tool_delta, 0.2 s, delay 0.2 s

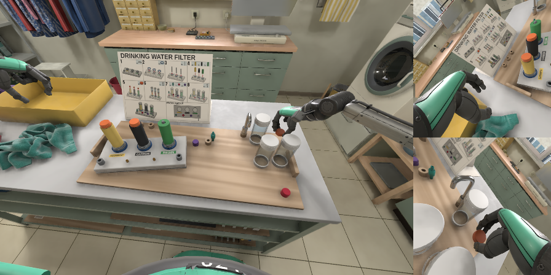R 289 443 441, 0 100 0, -39 0 92, 24, tips 14 24 125, 25 63 126, 6 64 125, -10 42 56, -22 42 51. L -548 276 442, 0 100 0, -61 0 -79, 44, tips 14 -17 124, 24 -76 125, 6 -76 125, -10 -40 66, -21 -39 59. Base. Head 7 45. Camera 1391, 0 74 68, 100 1 0

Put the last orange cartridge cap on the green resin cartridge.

R526509409500500500485t504531489i497485495m500488494r499500500l500500500 L500500500500500500499t500501500i500500501m500499500r500500500l500500500 B500500500
